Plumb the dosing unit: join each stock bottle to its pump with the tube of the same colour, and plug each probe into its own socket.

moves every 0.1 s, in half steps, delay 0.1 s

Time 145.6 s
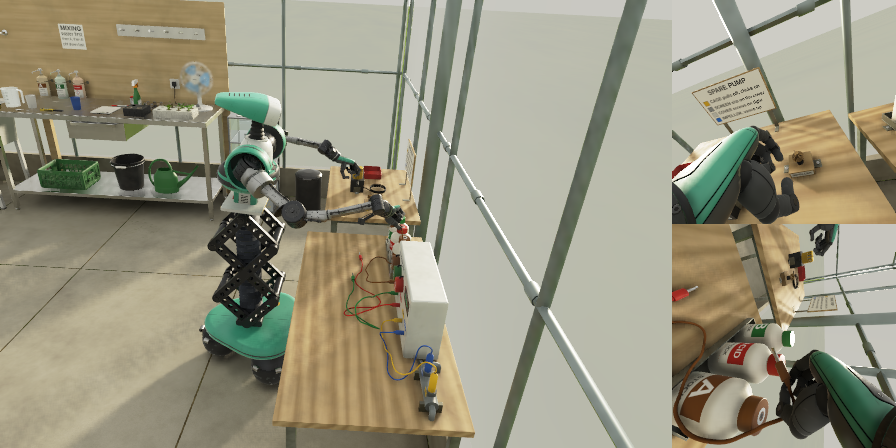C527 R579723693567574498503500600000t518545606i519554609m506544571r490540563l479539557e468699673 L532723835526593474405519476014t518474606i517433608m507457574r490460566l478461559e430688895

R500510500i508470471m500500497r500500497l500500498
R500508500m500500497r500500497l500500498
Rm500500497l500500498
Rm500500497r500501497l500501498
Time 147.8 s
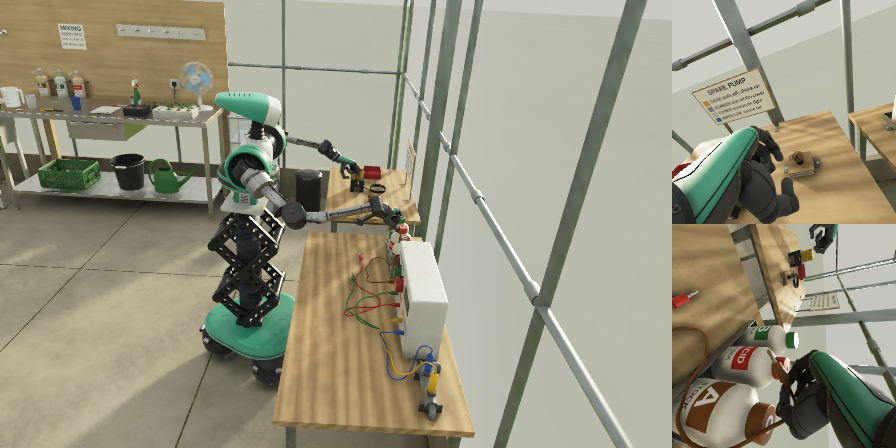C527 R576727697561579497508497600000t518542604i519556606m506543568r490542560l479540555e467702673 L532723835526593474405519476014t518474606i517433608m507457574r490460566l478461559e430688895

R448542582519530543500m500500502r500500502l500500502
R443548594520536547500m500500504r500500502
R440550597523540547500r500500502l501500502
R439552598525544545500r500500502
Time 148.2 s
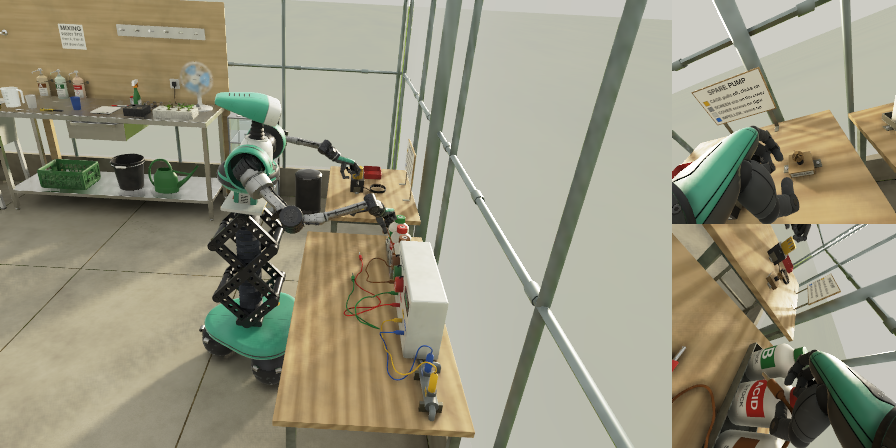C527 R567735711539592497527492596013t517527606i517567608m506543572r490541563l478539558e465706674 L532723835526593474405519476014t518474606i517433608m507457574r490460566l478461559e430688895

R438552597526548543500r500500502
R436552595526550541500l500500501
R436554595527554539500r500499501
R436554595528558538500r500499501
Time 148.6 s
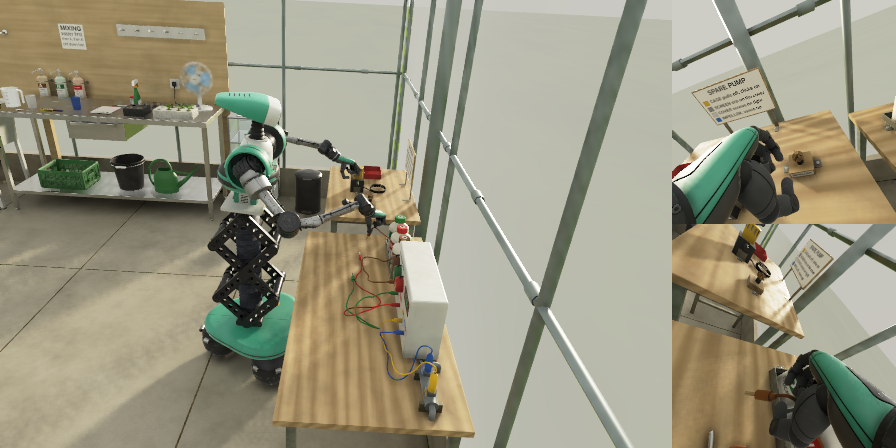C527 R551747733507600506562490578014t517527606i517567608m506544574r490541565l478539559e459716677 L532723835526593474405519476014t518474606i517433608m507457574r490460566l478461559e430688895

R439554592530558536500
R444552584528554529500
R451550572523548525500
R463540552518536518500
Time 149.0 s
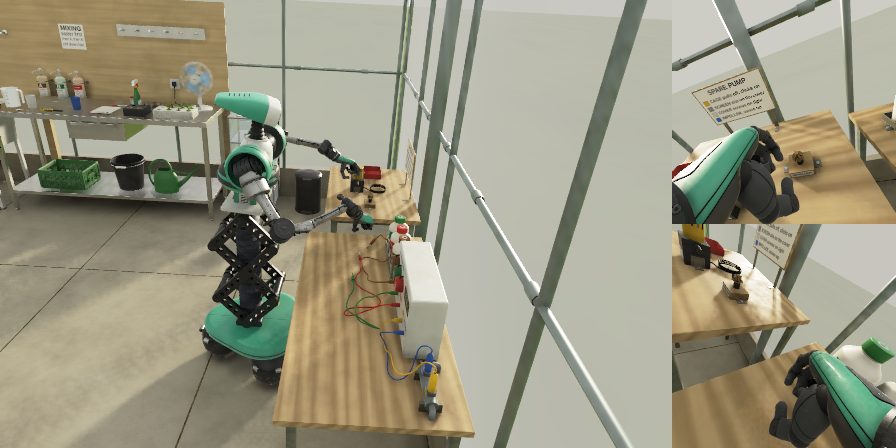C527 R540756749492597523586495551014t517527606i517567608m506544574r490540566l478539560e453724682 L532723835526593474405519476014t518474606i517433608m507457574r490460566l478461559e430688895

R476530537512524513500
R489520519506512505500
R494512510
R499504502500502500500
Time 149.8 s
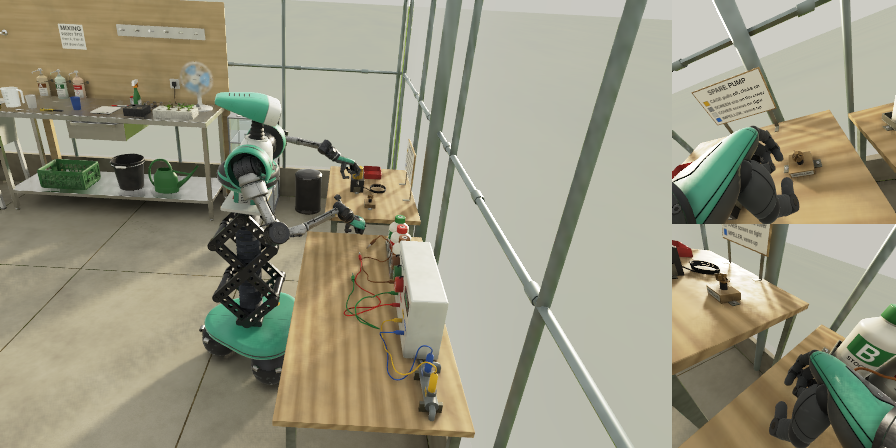C527 R534764759489593534595500532014t517527606i517567608m506544574r490540566l478539560e448730686 L532723835526593474405519476014t518474606i517433608m507457574r490460566l478461559e430688895

R500500482500504500500
R500500460500510500500
R501500438500516500500
R500500408500524500500e465490452
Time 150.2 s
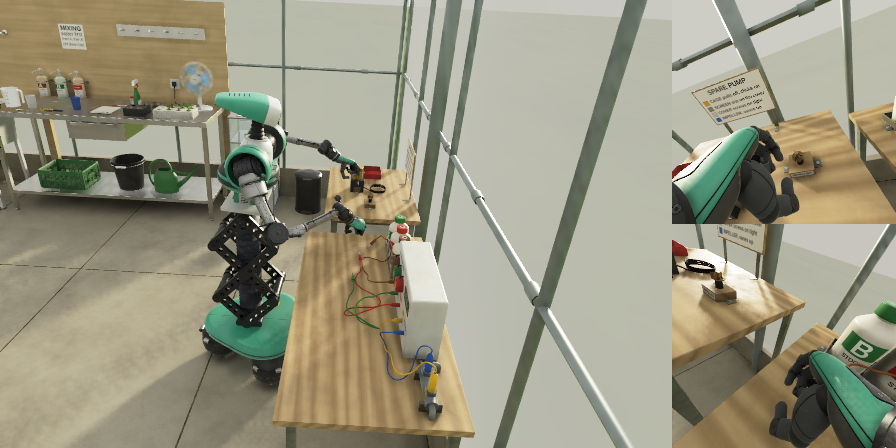C527 R534764753490593534596500528014t517527606i517567608m506544574r490540566l478539560e445729683 L532723835526593474405519476014t518474606i517433608m507457574r490460566l478461559e430688895

R502500388500530500500
R502498375500534500500
R500498371500534500500
R502498369500536500500
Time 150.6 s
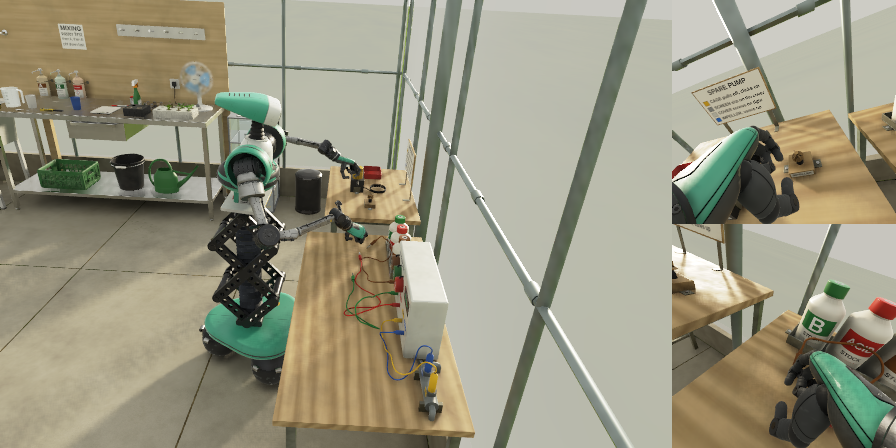C527 R535763731498593536600500507014t517527606i517567608m506544574r490540566l478539560e435727672 L532723835526593474405519476014t518474606i517433608m507457574r490460566l478461559e430688895

R500500371500534500500
R502500378500534500500
R500500387499530502500
R501500401499528502500
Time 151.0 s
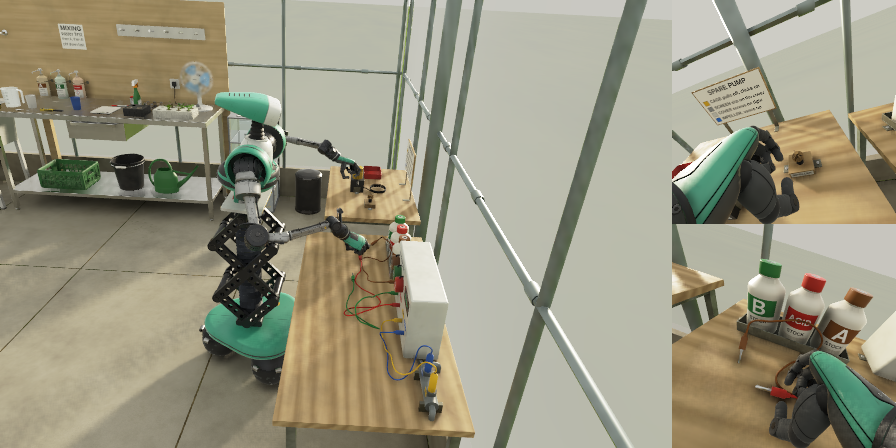C527 R536763706506593535599499484014t517527606i517567608m506544574r490540566l478539560e427723665 L532723835526593474405519476014t518474606i517433608m507457574r490460566l478461559e430688895

R501500416500522500500
R501500435500518500500
R501500453500512500500
R501500472500508500500
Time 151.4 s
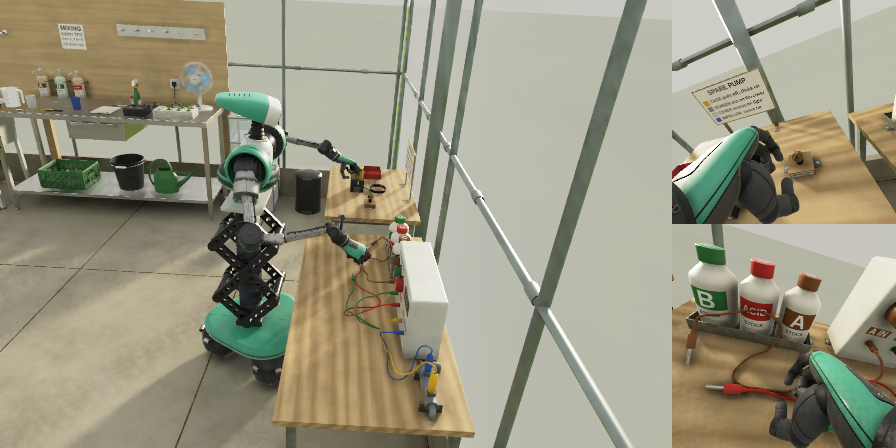C527 R536763690511593534595500469014t517527606i517567608m506544574r490540566l478539560e424721662 L532723835526593474405519476014t518474606i517433608m507457574r490460566l478461559e430688895

R500500484500504500500
hold
hold
hold
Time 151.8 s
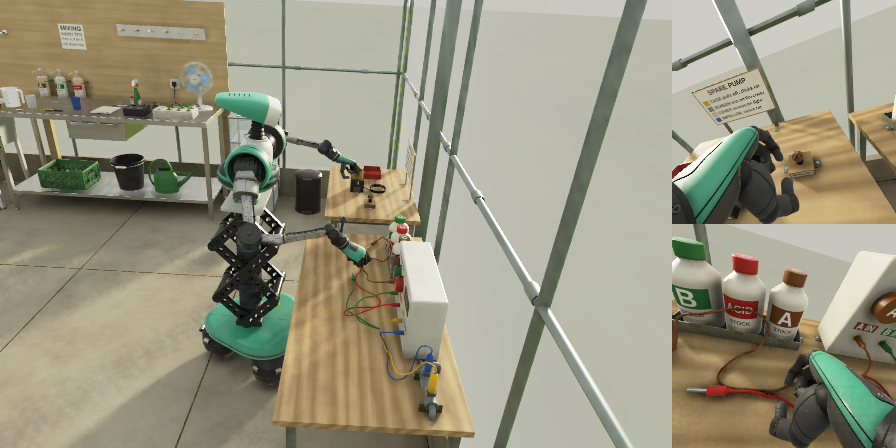C527 R536763687512593534594500467014t517527606i517567608m506544574r490540566l478539560e424721662 L532723835526593474405519476014t518474606i517433608m507457574r490460566l478461559e430688895

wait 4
R499492502 L500494494
R497482503498502499500 L498488487
R493462502 L497474473
R487442502497500497500 L496460459
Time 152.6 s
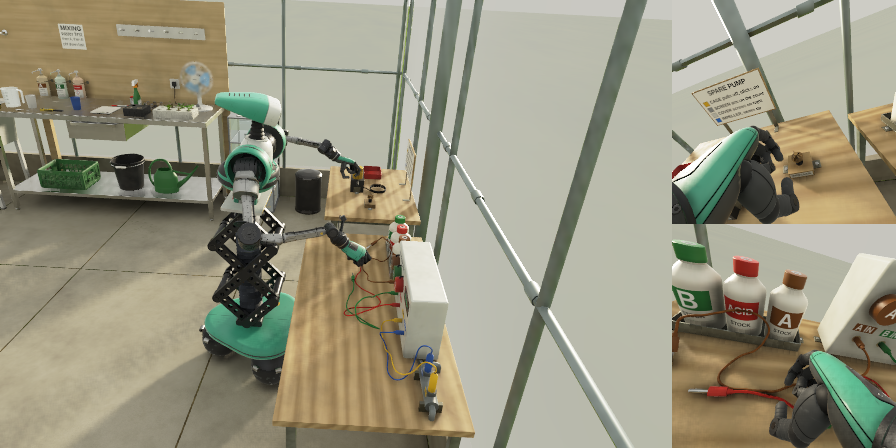C527 R536761688513593533594499466014t517527606i517567608m506544574r490540566l478539560e423720661 L532722833526593474405519476014t518474606i517433608m507457574r490460566l478461559e431687895

R483414504497500495500 L494440439
R481396507495500493500 L493428423
R478382507495502493500e495462469 L492418411500500500500
R478376507495502493500 L493414407
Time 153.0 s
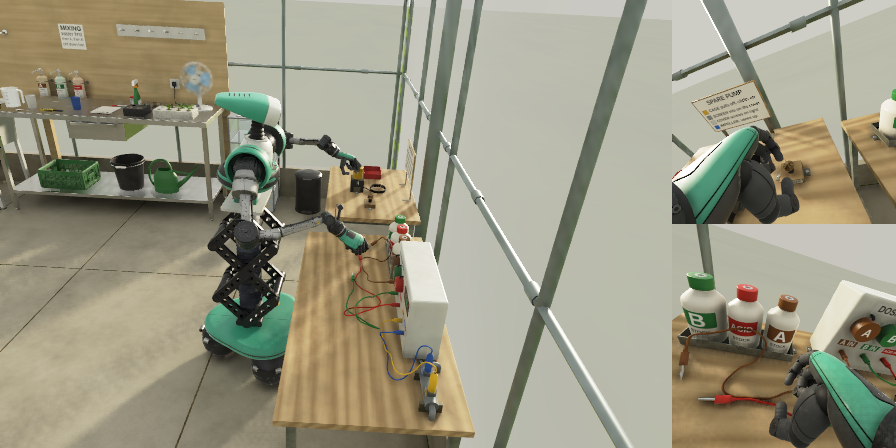C527 R533743689517594531594494466014t517527606i517567608m506544574r490540566l478539560e422714656 L531710820526593474405519476014t518474606i517433608m507457574r490460566l478461559e445697888

R478374507495500493500 L493416410
R477374509495500493500 L492422417
R478374507495500493500 L494434431
R478376507495502493500 L495448448
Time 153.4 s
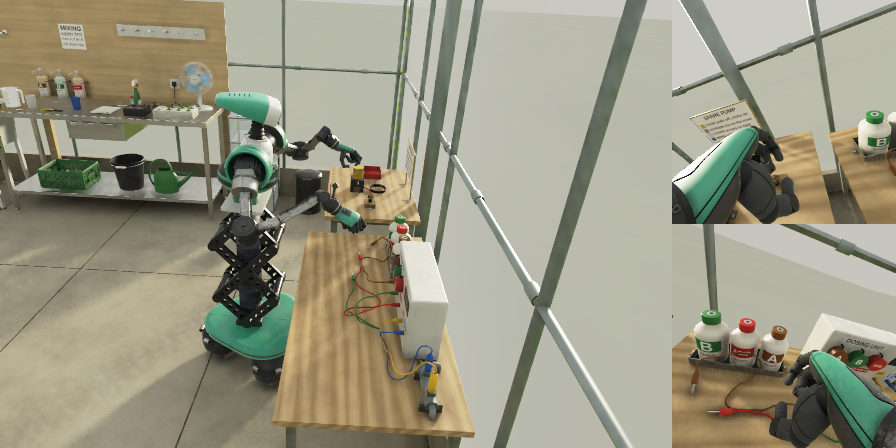C527 R529718690522594527593488465014t517527606i517567608m506544574r490540566l478539560e424707651 L530694802526593474405519476014t518474606i517433608m507457574r490460566l478461559e467701873

R478382507495500493500 L496468468
R479392509495500493500 L499482483
R483410507497500495500
R488432505
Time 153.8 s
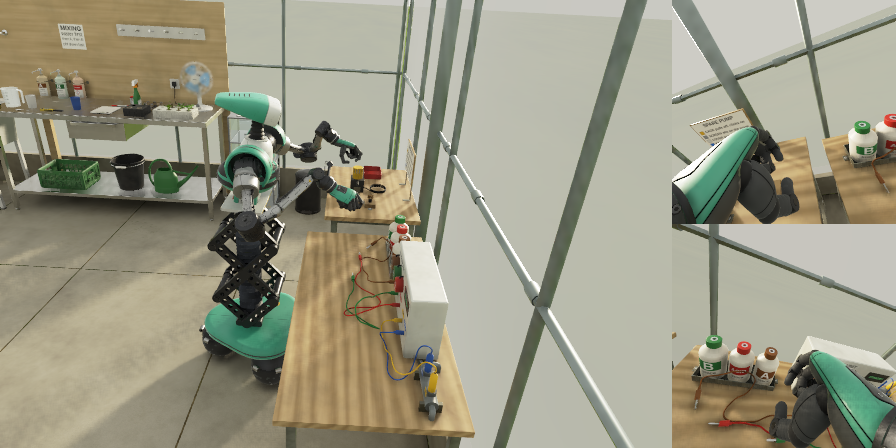C527 R525698691526594524592483465014t517527606i517567608m506544574r490540566l478539560e428701649 L529688796526593474405519476014t518474606i517433608m507457574r490460566l478461559e473699868

R492456503498500499500
R496476502 L500498500
R498490499
hold
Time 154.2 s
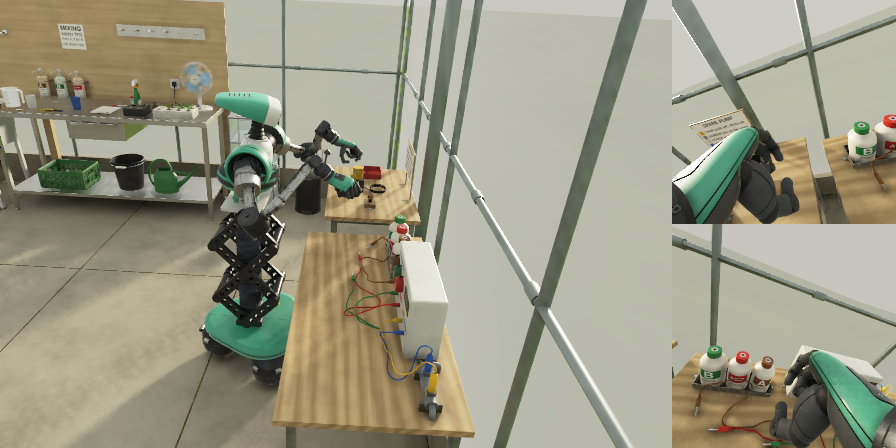C527 R523687692528593523592481465014t517527606i517567608m506544574r490540566l478539560e431697648 L529688796526593474405519476014t518474606i517433608m507457574r490460566l478461559e473699868

R500498500
hold
hold
R500504500 L500504500
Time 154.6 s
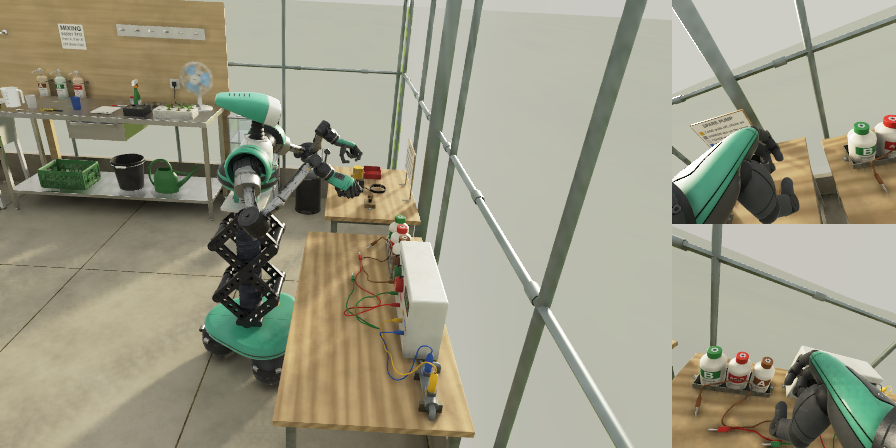C527 R523687692528593523592481465014t517527606i517567608m506544574r490540566l478539560e431697648 L529688796526593474405519476014t518474606i517433608m507457574r490460566l478461559e473699868

R500516500e500514500 L500516500e504524493
R500530500e503532500 L500530500500500503500e509548484
R503546500e507550501 L503546500e513568479
R504554498e506558502 L504554498e509572484
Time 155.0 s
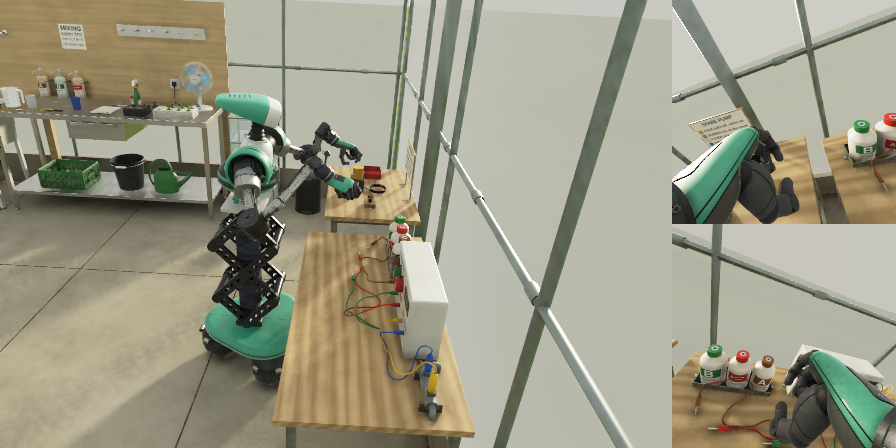C527 R523690692528593523592481465014t517527606i517567608m506544574r490540566l478539560e431700648 L529691796525593474405519476014t518474606i517433608m507457574r490460566l478461559e473704867

R503560500e504562501 L503560500e506574487
R500554500e506560502 L500554500e509570487
R500544500e510552501 L500544500e515562486
R500540500500500500500e511550499 L500540500e516558487
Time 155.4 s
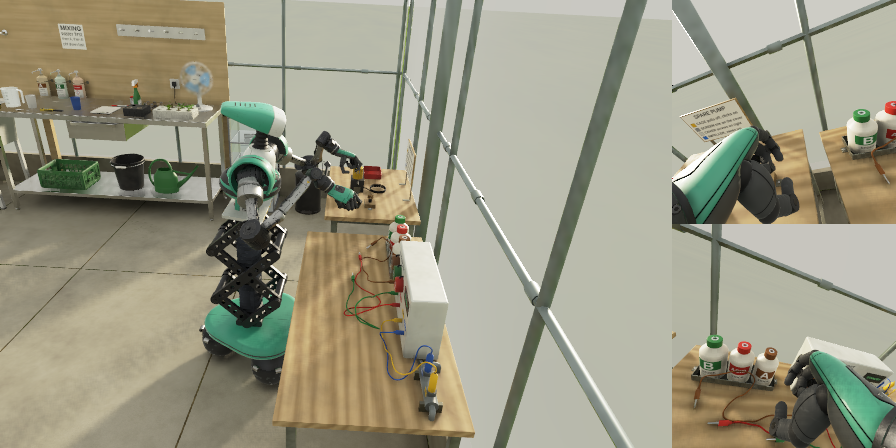C527 R524703692527593523592482465014t517527606i517567608m506544574r490540566l478539560e432714648 L530703796524593474405518476014t518474606i517433608m507457574r490460566l478461559e476721863

R500542500e511550499 L500542500e518558489
R500546500e511556499 L500546500e516562487
R500548500e511558502 L500548500e517564486
R499546502e513558500 L500544500e519560487
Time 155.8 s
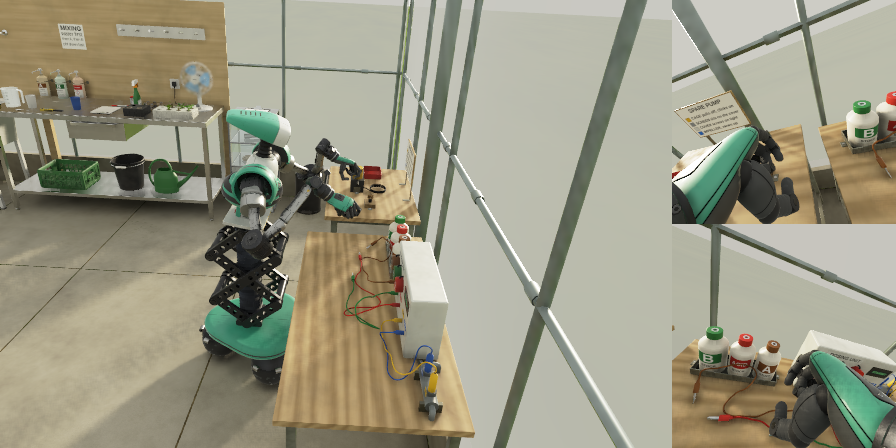C527 R524711691527593523592482465014t517527606i517567608m506544574r490540566l478539560e434722648 L530711796524593474405518476014t518474606i517433608m507457574r490460566l478461559e478730862

R497544500e513556500 L499542502e521550494
R497540500e516556500 L497540500e522538508
R498534499e518552500 L497536500e525526517
R497522500e522542496 L497524500e531518513
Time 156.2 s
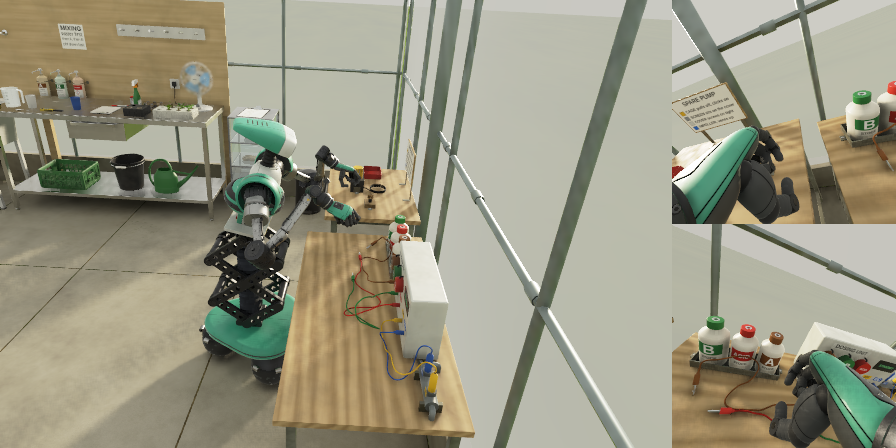C527 R524721692527593523592482465014t517527606i517567608m506544574r490540566l478539560e437737648 L530721796524593474405518476014t518474606i517433608m507457574r490460566l478461559e483742862

R497506500e515522497 L497506500500500497500e523506507
R497498500
hold
R497502500500500500500
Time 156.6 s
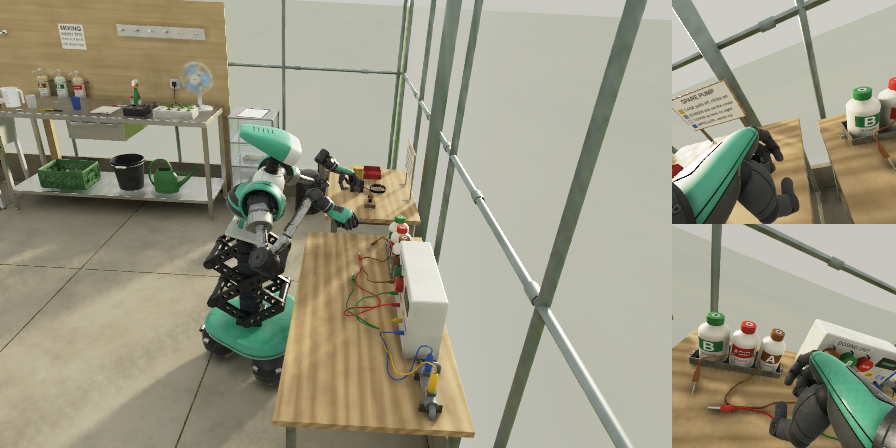C527 R524722691528593523592481465014t517527606i517567608m506544574r490540566l478539560e440740648 L530723796526593474405519476014t518474606i517433608m507457574r490460566l478461559e486743863

hold
hold
B500497500
B500489501
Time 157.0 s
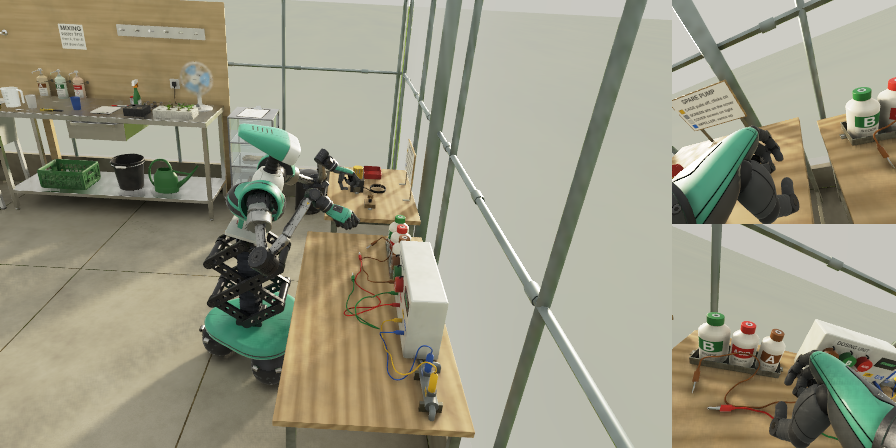C527 R523722691528593523592481465014t517527606i517567608m506544574r490540566l478539560e439740648 L530723796526593474405519476014t518474606i517433608m507457574r490460566l478461559e486743863

B500476502
L498500493 B500462503
L499500489502500501500 B500451503
B500444503
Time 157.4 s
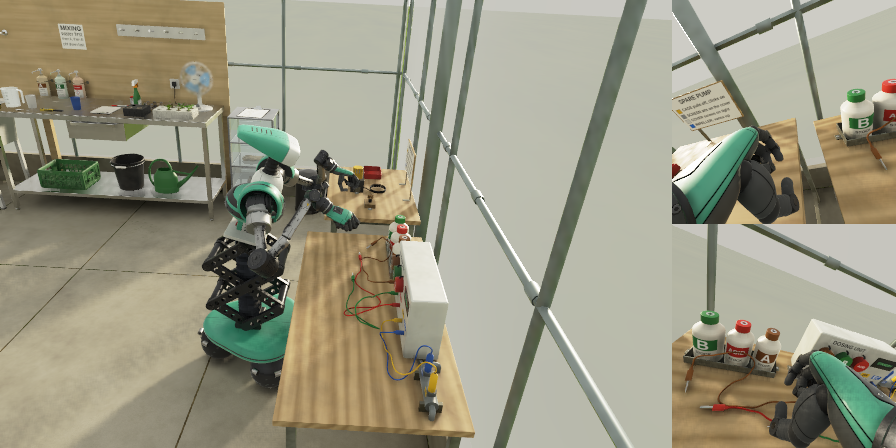C527 R523722685528594522592481466014t517527606i517567608m506544574r490540566l478539560e439740640 L529723790526593473405519475014t518474606i517433608m507457574r490460566l478461559e485743855

B500442504
B499445504
B499452504
L499500504 B500462502
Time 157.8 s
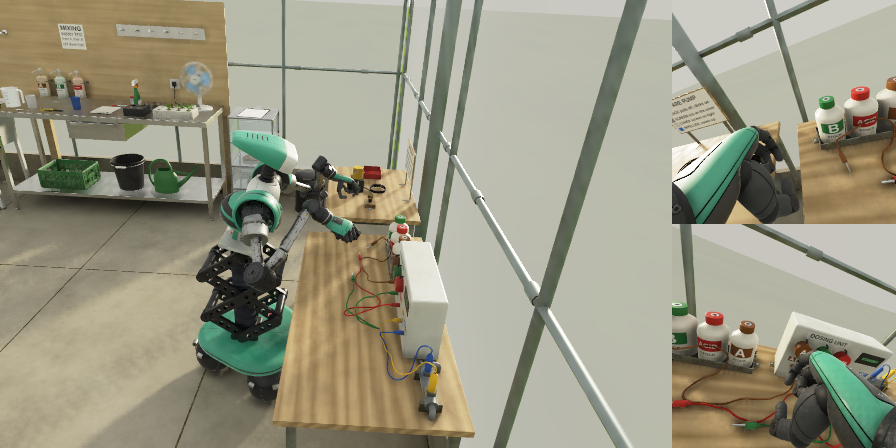C527 R523723660527593523592481467014t517527606i517567608m506544574r490540566l478539560e439740613 L527723764526593474405519474014t518474606i517433608m507457574r490460566l478461559e482743829

B500475502
B500489500
hold
hold
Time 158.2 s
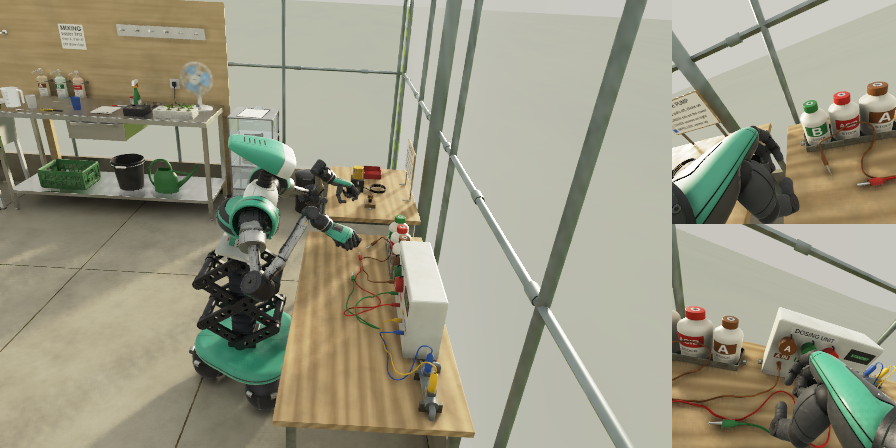C527 R523723651527593524593482467014t517527606i517567608m506544574r490540566l478539560e439740607 L527723755526593475405519474014t518474606i517433608m507457574r490460566l478461559e482743822

hold
hold
hold
hold
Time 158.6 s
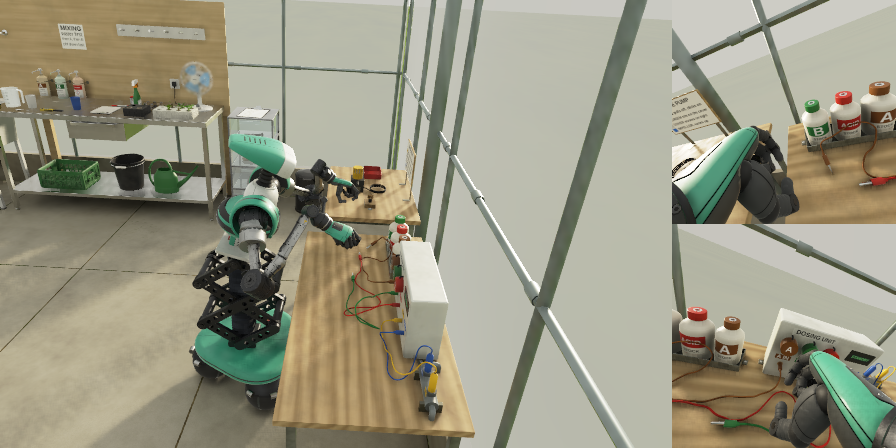C527 R523722652527593523593481467014t517527606i517567608m506544574r490540566l478539560e439740607 L527723757526593474405519474014t518474606i517433608m507457574r490460566l478461559e482743822

hold
hold
hold
hold
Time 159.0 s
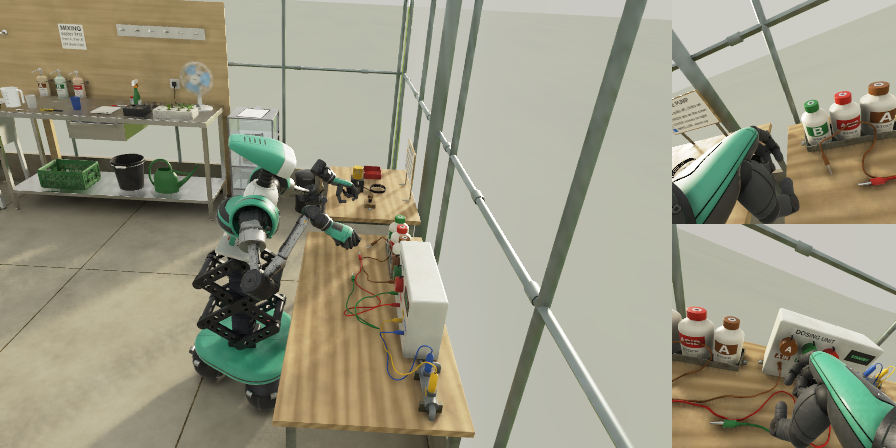C527 R523722652527593523592481467014t517527606i517567608m506544574r490540566l478539560e439740607 L527723757526593474405519474014t518474606i517433608m507457574r490460566l478461559e482743822

R503502505500496500500
R508506515499488502500
R518516534499472504500
R531524553499458504500
R543534579500440506500
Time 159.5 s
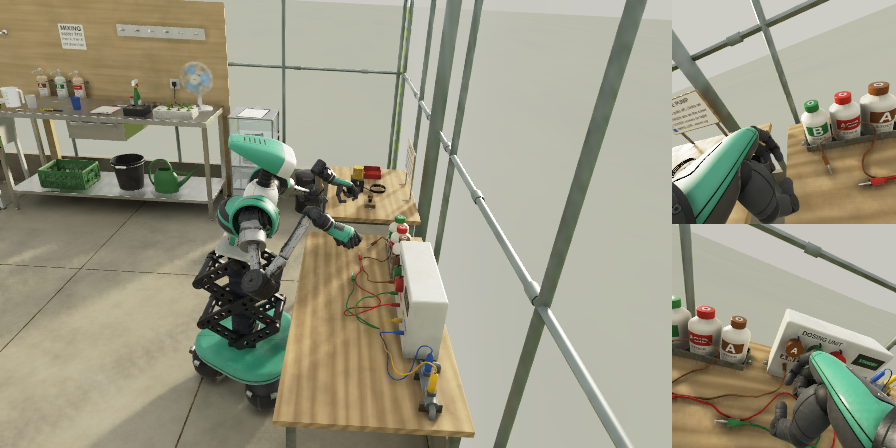C527 R525725657522594526596483479014t517527606i517567608m506544574r490540566l478539560e442739607 L526723757526593474405519474014t518474606i517433608m507457574r490460566l478461559e482743822

R550536598499428504500e567510526
R550536614497420500500e587524543
R546534624497418495500e597532560
R541532630495420490500e596530570
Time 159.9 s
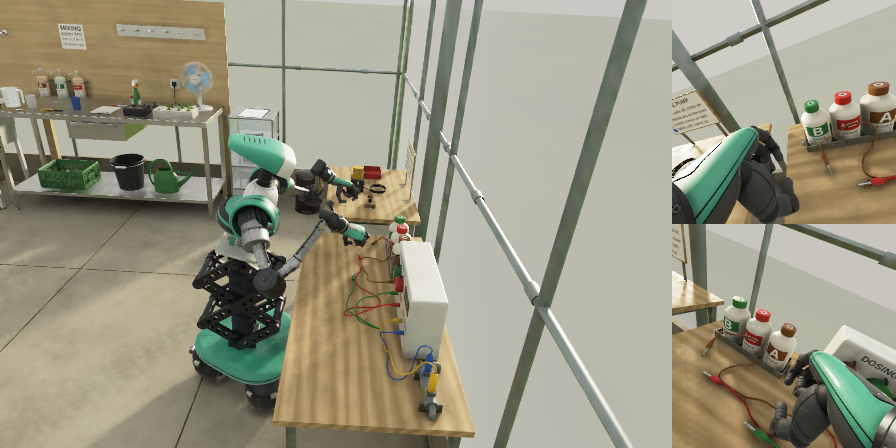C527 R533732676505595531595486527014t517527606i517567608m506544574r490540566l478539560e457742614 L527723757526593474405519474014t518474606i517433608m507457574r490460566l478461559e482743822

R537528632493422486500
R533528634493424481500
R528530635491424477500
R528534633487426473500
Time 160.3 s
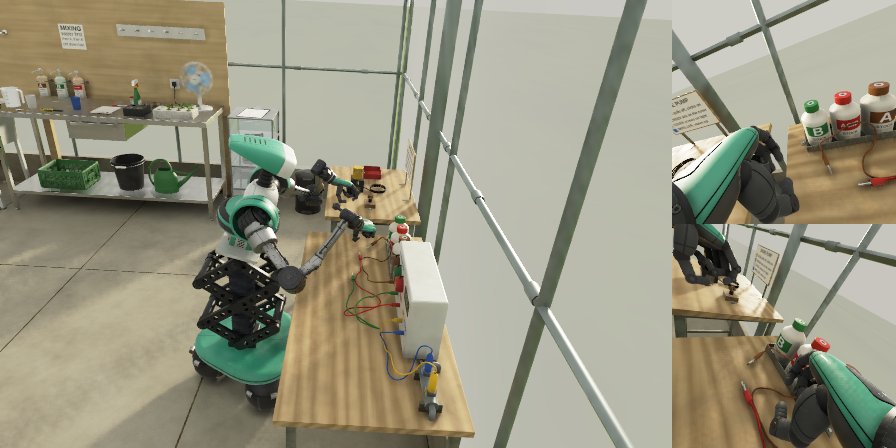C527 R539737699498596528571482568014t517527606i517567608m506544574r490540566l478539560e471745626 L527723757526593474405519474014t518474606i517433608m507457574r490460566l478461559e482743822

R529538628482426469500
R534542619479430463500
R540544606477434459500
R546546585474442459500
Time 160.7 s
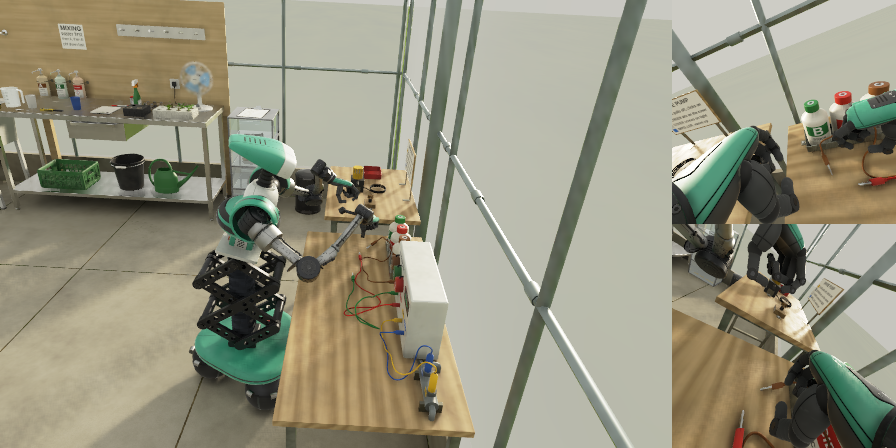C527 R547746726508598516520483597014t517527606i517567608m506544574r490540566l478539560e487742649 L527723757526593474405519474014t518474606i517433608m507457574r490460566l478461559e482743822

R547546562476450461500
R540542540481464467500
R530534523486478477500
R518520510492490488500
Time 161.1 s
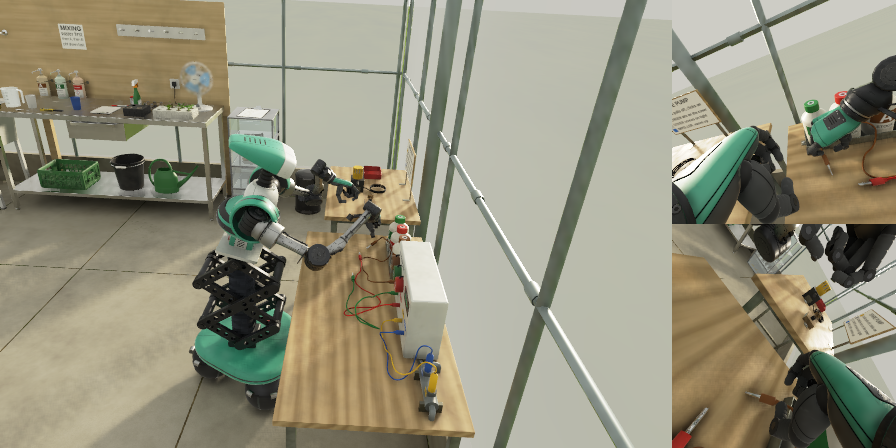C527 R555754736526596507488496599014t517527606i517567608m506544574r490540566l478539560e492739658 L527723757526593474405519474014t518474606i517433608m507457574r490460566l478461559e482743822

R509510505497496495500
R503504500
hold
hold
